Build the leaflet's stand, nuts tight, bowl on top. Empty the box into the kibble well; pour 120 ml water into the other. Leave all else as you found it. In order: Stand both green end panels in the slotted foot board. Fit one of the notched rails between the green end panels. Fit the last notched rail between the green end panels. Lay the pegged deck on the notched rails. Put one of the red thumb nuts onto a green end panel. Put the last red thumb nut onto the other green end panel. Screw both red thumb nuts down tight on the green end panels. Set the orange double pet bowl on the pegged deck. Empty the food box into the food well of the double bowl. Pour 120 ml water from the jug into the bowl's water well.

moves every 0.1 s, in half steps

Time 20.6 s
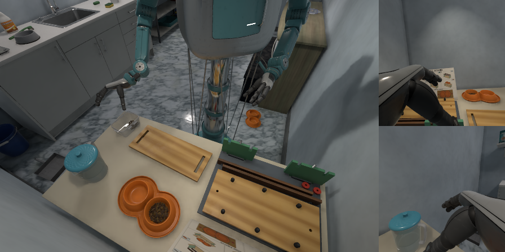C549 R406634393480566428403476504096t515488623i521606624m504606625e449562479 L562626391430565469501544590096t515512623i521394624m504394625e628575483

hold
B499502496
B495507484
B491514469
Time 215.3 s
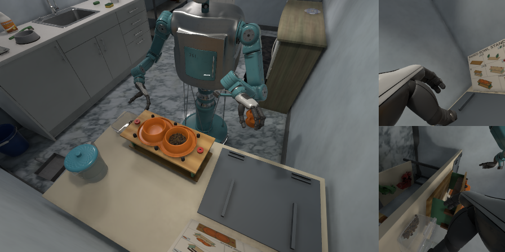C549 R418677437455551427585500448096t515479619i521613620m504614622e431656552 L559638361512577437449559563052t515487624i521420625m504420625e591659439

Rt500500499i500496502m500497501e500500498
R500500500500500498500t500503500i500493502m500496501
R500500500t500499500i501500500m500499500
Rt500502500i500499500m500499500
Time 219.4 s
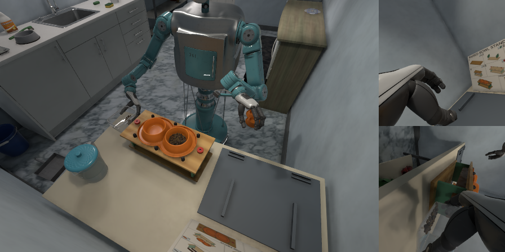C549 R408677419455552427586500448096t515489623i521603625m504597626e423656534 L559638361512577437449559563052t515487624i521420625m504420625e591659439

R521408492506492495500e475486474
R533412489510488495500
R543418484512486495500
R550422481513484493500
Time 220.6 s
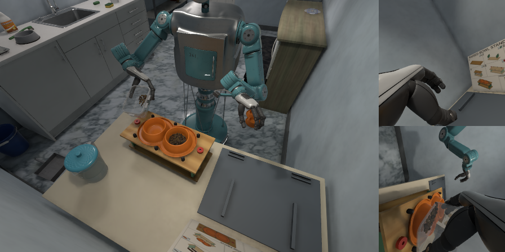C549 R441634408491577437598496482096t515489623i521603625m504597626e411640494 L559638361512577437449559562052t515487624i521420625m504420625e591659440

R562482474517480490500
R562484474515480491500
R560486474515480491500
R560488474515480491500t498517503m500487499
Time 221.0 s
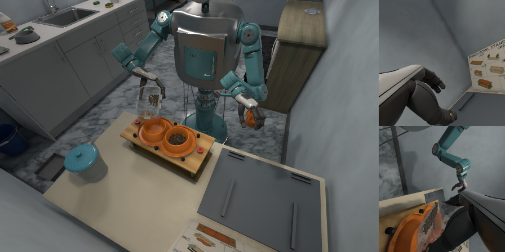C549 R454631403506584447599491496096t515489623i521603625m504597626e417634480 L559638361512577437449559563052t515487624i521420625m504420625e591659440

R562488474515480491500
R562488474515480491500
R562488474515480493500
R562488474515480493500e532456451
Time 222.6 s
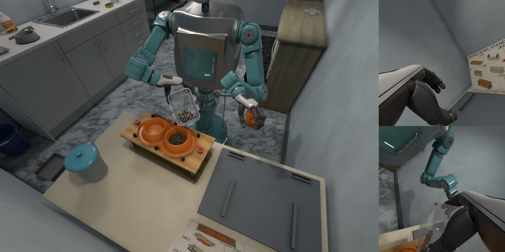C549 R488625390533592481592472526094t514490623i521602625m504596626e439612454 L559638361512577437449559563052t515487624i521420625m504420625e591659440

hold
hold
R500498496505508491500
R501498492509514485500
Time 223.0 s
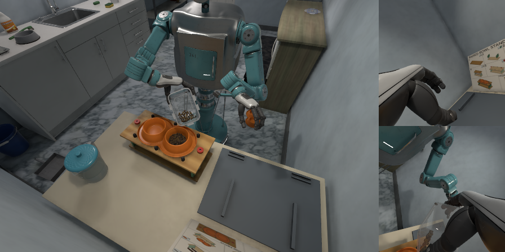C549 R488625390535592481592470523094t515490623i521602625m504596626e439612454 L559638361512577437449559563052t515487624i521420625m504420625e591659440

R501498490510518481500t501515503
R503500490512520481500
R503498490512522481500
R505498489510522481500
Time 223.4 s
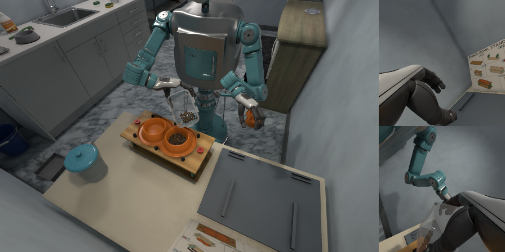C549 R489625388545588484589456507094t515490623i521602625m504596626e439617456 L559638361512577437449559563052t515487624i521420625m504420625e591659440

R503498490510520479500
R503498490512520479500
R503500490512522481500
R503500492510522481500
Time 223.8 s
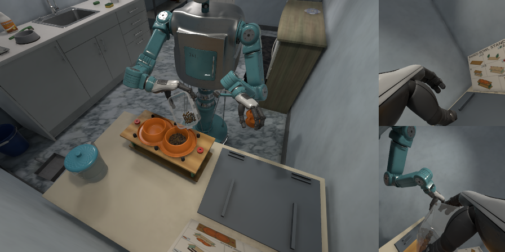C549 R490624385555582483581443488094t516490623i521602625m504596626e438623459 L559638361512577437449559563052t515487624i521420625m504420625e591659440

R501500492510520481500
R501500492510518481500
R499502492508518481500
R497504492506518481500
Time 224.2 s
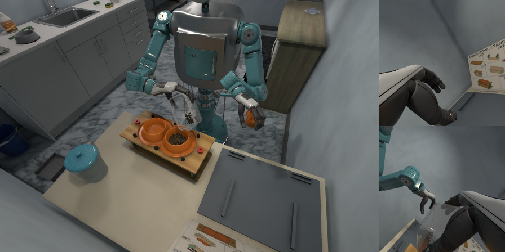C549 R491624384563575481570434473094t516490623i521602625m504596626e438630462 L559638361512577437449559563052t515487624i521420625m504420625e591659440

R495506492506518481500
R495506492506518481500
R495506492506518481500
R495504492508518481500t499515503
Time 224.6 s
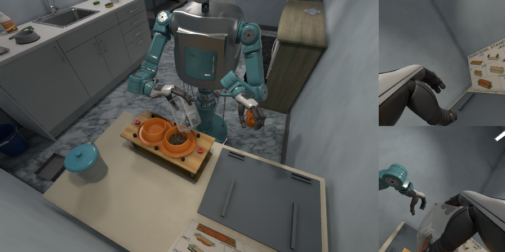C549 R490625382570567475556427461094t516490623i521602625m504596626e439636466 L559638361512577437449559563052t515487624i521420625m504420625e591659440

R495504492508518483500e490522521
R495504492506518483500e482518524
R495506492506518481500e490520523
R495504492506518481500e494520523
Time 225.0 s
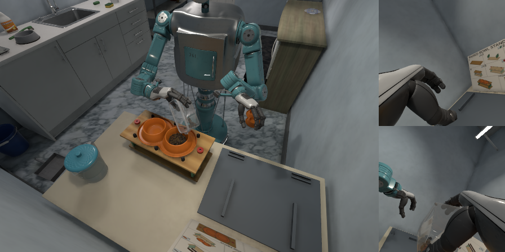C549 R489625380575559469539423450094t515490623i521602625m504596626e437641471 L558638361512577437449559563052t515487624i521420625m504420625e591659440

R493502495506516483500e490516521
R491502495506516483500
R492500497504516482500
R492500497504514482500
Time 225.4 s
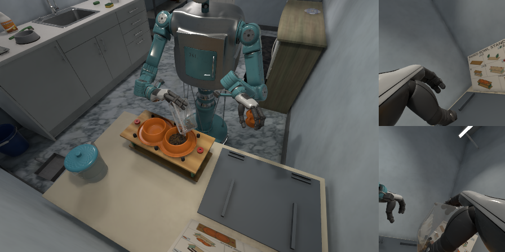C549 R488626378578550462523421442094t515490623i521602625m504596626e436645475 L559638361512577437449559563052t515487624i521420625m504420625e591659440

R491500495504514484500
R493500495504516484500e492510517
R494500497506516483500
R492500497506514483500e490508517
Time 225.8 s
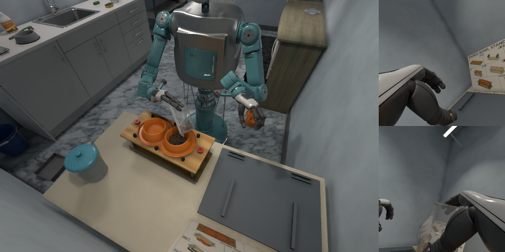C549 R486625377579542455506422438094t515490623i521602625m504596626e435648479 L559638361512577437449559563052t515487624i521420625m504420625e591659440

R492500497504514484500
R490500497504516484500
R490502497506516481500e494510517
R490502497506516479500e491506515
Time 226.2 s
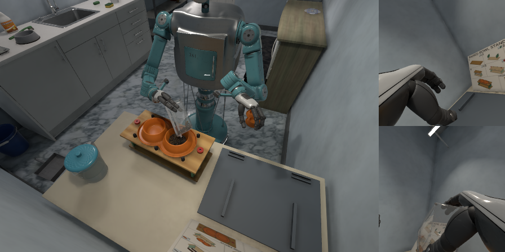C549 R484625376578534448489425435094t515490623i521602625m504596626e434650482 L559638361512577437449559563052t515487624i521420625m504420625e591659440

R488504497506516479500e493508515
R488502499506516479500e497510514
R488502499506514479500
R488500499506514479500
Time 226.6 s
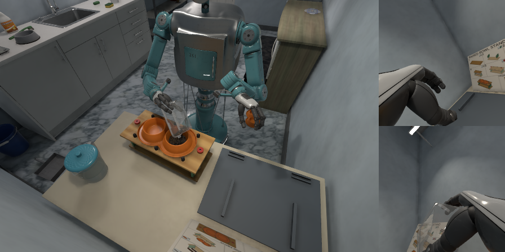C549 R481625375576525440470431434094t515490623i521602625m504596626e434652486 L559638361512577437449559563052t515487624i521420625m504420625e591659439

R490502497506516479500
R490502497506516481500
R488502497506516481500
R488502499504514484500
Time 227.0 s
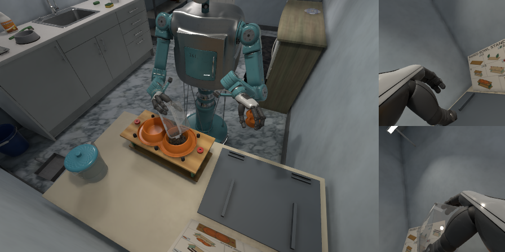C549 R479625374572517433453440435094t515490623i521602625m504596626e449659489 L559638361512577437449559563052t515487624i521420625m504420625e591659439

R494502501503508490500
hold
hold
hold
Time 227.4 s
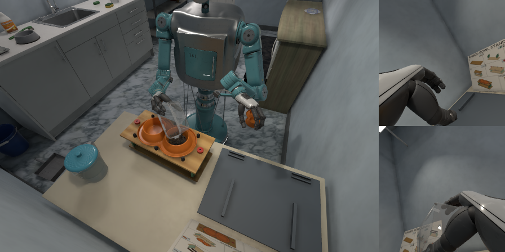C549 R478625374570515430448443436094t515490623i521602625m504596626e454661489 L559638361512577437449559563052t515487624i521420625m504420625e591659439

hold
hold
R504498502497494508500
R510496503492488517500t500514503i498492502
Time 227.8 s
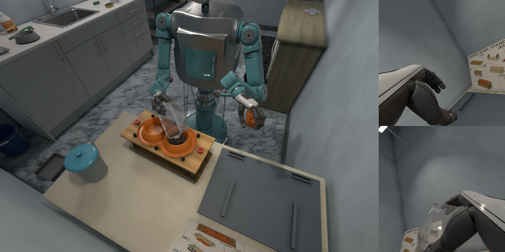C549 R479625375571516431451442436094t515490623i521602625m504596626e452660489 L559638361512577437449559563052t515487624i521420625m504420625e591659439

R509496505492484519500
R513494507492482519500e380440483
R514492505492482521500e357404471
R504498504494486519500e364376466
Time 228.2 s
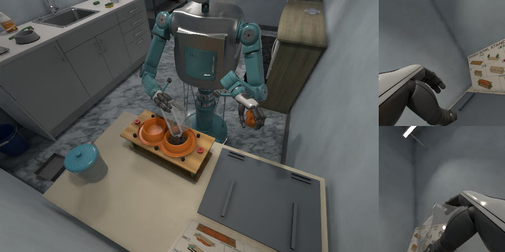C549 R482624376576522439468431435095t515490623i520602625m504596626e427648485 L559638361512577437449559563052t515487624i521420625m504420625e591659440

R498502504494488517500
R503498506493488515500
R513498507494484519500
R517496506490480525500
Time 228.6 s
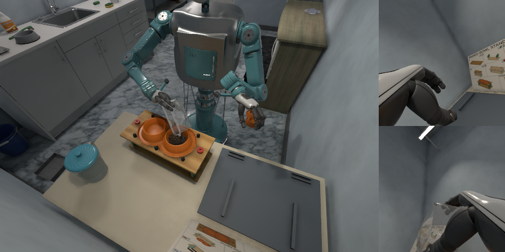C549 R483624377579529445483425436095t515490623i520602625m504596626e412627479 L559638361512577437449559563052t515487624i521420625m504420625e591659440

R515494507488478527500
R515494509489476529500
R517494508489476529500
R517494506489478529500
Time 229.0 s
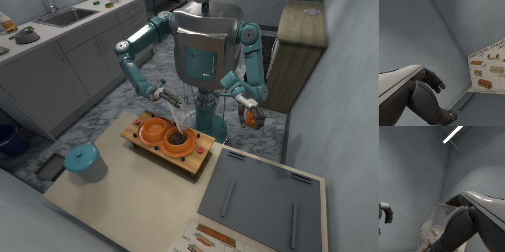C549 R486623379580541455510418443095t515490623i520602625m504596626e410609473 L559638361512577437449559563052t515487624i521420625m504420625e591659440

R515494507488478527500
R513494509488478527500
R511494509488478527500
R507494511486476527500
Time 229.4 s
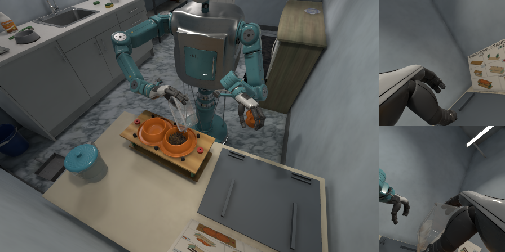C549 R488623381576553464535418454095t515490623i520602625m504596626e412597468 L559638361512577437449559563052t515487624i521420625m504420625e591659440

R503494512486476527500
R503496512486478527500
R503496510486478525500t498515503
R503494512484476526500
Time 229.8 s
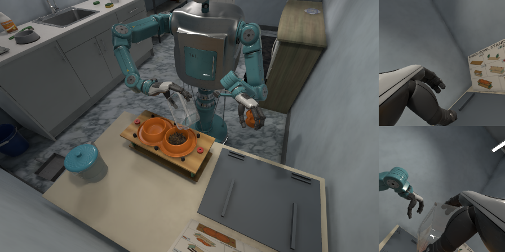C549 R489622384570564470558424471095t515490623i520602625m504596626e416588465 L559638361512577437449559563052t515487624i521420625m504420625e591659440

R501494512484476528500
R501496512486478527500
R503496512486478525500
R503496512484478526500
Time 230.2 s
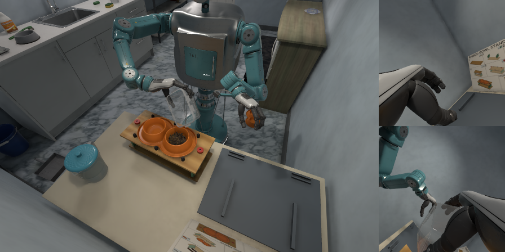C549 R489622387561574474575435490095t514490623i520602625m504596626e421581462 L559638361512577437449559563052t515487624i521420625m504420625e591659440

R499496514484478528500
R493496515484480528500
R478502522484486528500
R455510530481496528500
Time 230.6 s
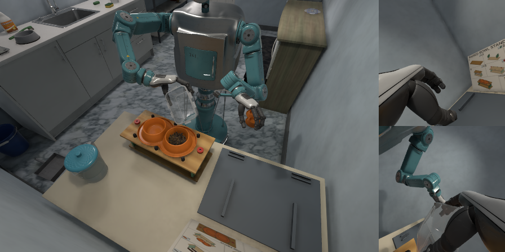C549 R486622390549583472587451509095t514490623i520602625m504596626e423574463 L559638361512577437449559563052t515487624i521420625m504420625e591659440

R429516539480508526500
R414520542480518522500
R408522543480524520500
R405524541482526518500
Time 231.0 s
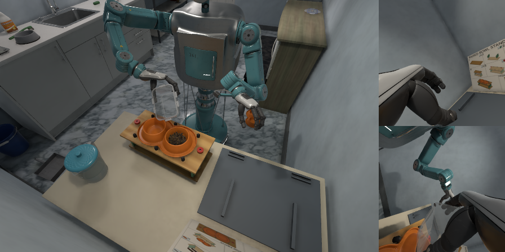C549 R468626398530584455595469504095t514490623i520602625m504596626e409567478 L559638361511577437449559563052t515487624i521420625m504420625e591659440

R405524541482526518500e440504586
R405526541480526518500e446508589
R407528539480526518500e458506584
R409534539482526518500t500514503i500491502e463516580
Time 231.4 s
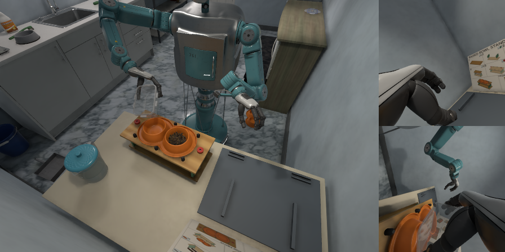C549 R447632406508578438597481489095t514490623i520602625m504596626e398568497 L558638361511577437449559563052t515487624i521420625m504420625e591659440

R413544536482524518500
R415552534482524518500
R423564531484524518500
R430572529484524518500
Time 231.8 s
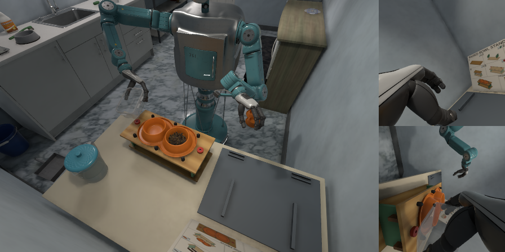C549 R428642413487569429596491473094t515490623i521601625m504596626e391577512 L559638361511577437449559563052t515487624i521420625m504420625e591659439

R440574524483522516500
R448570519485518513500
R455566518487516511500
R463562515489514509500
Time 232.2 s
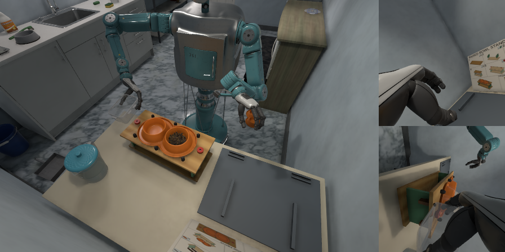C549 R416657417470559425592496460094t515490623i521601625m504596626e388594521 L559638361512577437449559563052t515487624i521420625m504420625e591659439

R469560513491512507500
R473560511493510507500
R479564508495508507500
R490574505
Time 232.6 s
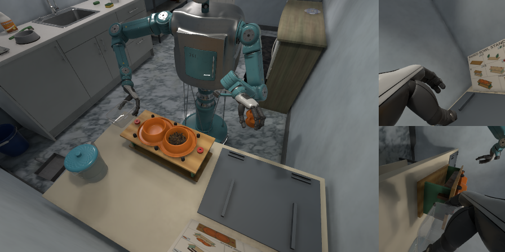C549 R409670419461552424588499453094t515490623i521601625m504596626e390610527 L559638361512577437449559563052t515487624i521420625m504420625e591659439

R496580502498502500500
R498574502
R498560502
R500532502
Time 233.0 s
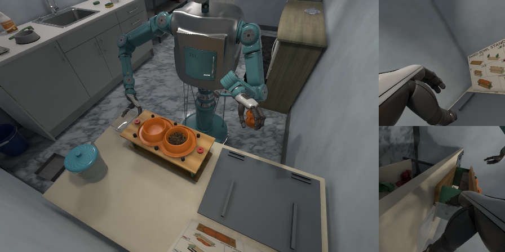C549 R408685420460552424588498453094t515490623i521601625m504596626e396626529 L559638361512577437449559563052t515487624i521420625m504420625e591659439

hold
hold
hold
hold
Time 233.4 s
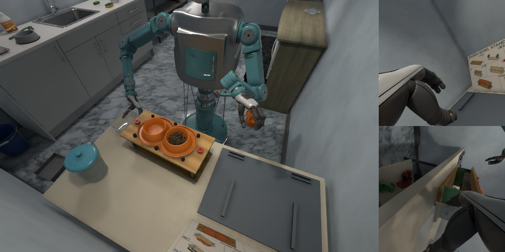C549 R408687420460552424588498452094t515490623i521601625m504596626e396627529 L559638361512577437449559563052t515487624i521420625m504420625e591659439

hold
hold
R500500498
hold
Rt500515504i499494502
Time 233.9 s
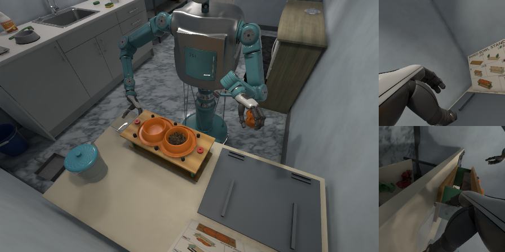C549 R408687419460552424588498452094t515490623i521601625m504596626e396627529 L559638361512577437449559563052t515487624i521420625m504420625e591659439

hold
hold
R502502500t501517504m500488500
R502506500500500502500
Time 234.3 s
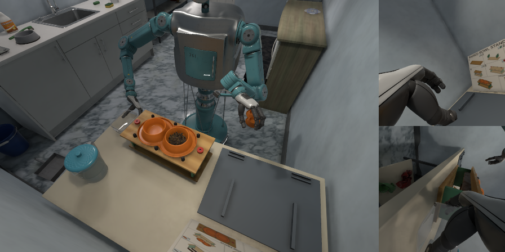C549 R409687419460552424588498452096t515487623i521605625m504596626e396628529 L559638361512577437449559563052t515487624i521420625m504420625e591659439

R502510500
R502512500498502502500
R500512502
R500512502500500500500
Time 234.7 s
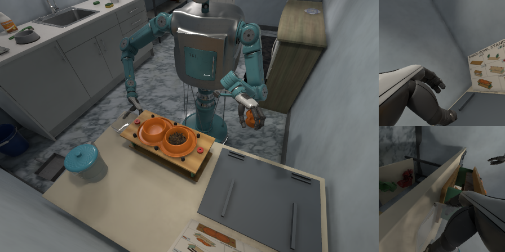C549 R409689420459551424588499452096t516487623i521604625m504595626e398630529 L559638361512577437449559563052t515487624i521420625m504420625e591659439

R500510500t499517504i499490502m501489499
R500508500
hold
hold
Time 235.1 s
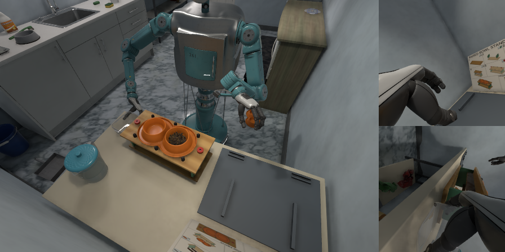C549 R409691420459551424588499452096t515488623i520601625m504596626e399632530 L559638361512577437449559563052t515487624i521420625m504420625e591659439

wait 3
Rt500509502i500497501m501492500
R502500502t500502500i500499500m500499500
Rt500499499i500501500m500501500
R500498502t500498499i500501500m500502500
Rt500497499i500502500m500502500
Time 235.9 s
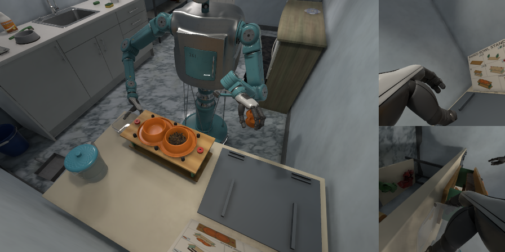C549 R409691420459551424588499452096t515487622i521603625m504598626e399631530 L559638361512577437449559563052t515487624i521420625m504420625e591659439

R500498502t500497499i500502500m500503500
R502498502t500493496i500508496m500510498
R502496504t500493495i500508495m500512497
R507488513500502500500t500494495i500508495
